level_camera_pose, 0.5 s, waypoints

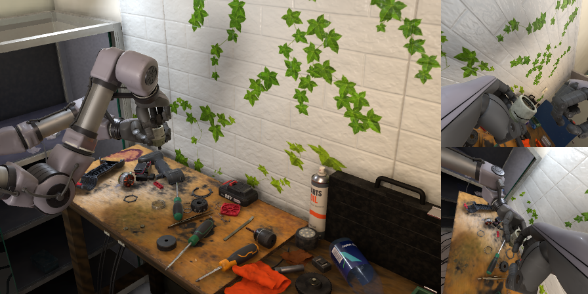R -188 484 1096, 10 99 -4, -4 5 100, 10, tips 15 29 108, 22 64 110, 5 43 74, -11 40 66, -27 38 59. L -187 526 1182, 53 13 -84, -85 11 -52, 32, tips 16 -21 124, 23 -72 125, 5 -64 125, -12 -43 56, -28 -40 51. Base. Camera 1462, -1 43 90, 100 3 0
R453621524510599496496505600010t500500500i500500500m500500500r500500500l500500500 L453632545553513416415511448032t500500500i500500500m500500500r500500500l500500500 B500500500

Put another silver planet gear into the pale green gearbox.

R448657516504600498492502600009i499499500m500500499 L453632545553513416415511448018t506457482i498521494m500519492
